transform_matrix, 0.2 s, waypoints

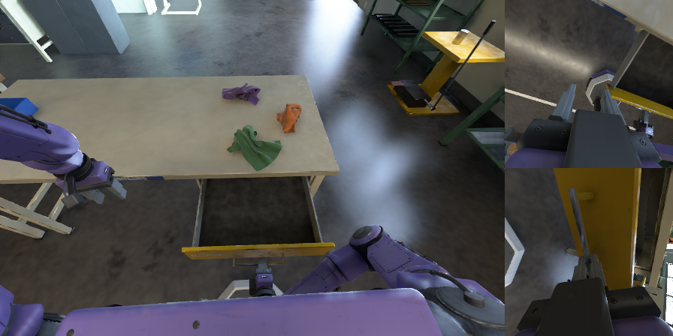R 244 -45 709, 77 -2 -64, 64 -1 77, 10. L 399 384 983, 0 0 -100, 18 -98 0, 50. Base. Head -3 54. Camera 124 -4 1474, 58 -3 -81, -5 -100 0
right matrix: 0.027 0.642 0.767 0.244 1.000 -0.015 -0.022 -0.045 -0.003 0.767 -0.642 0.709; gripper: 0.010
left matrix: 0.984 0.180 -0.001 0.399 0.180 -0.984 -0.001 0.384 -0.001 0.001 -1.000 0.983; gripper: 0.050
base: 0.000 0.000 0.000
head: -0.053 0.949

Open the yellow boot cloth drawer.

right matrix: 0.024 0.645 0.764 0.232 1.000 -0.016 -0.018 -0.044 0.000 0.764 -0.645 0.710; gripper: 0.000
left matrix: 0.984 0.180 0.000 0.399 0.180 -0.984 -0.001 0.384 0.000 0.001 -1.000 0.983
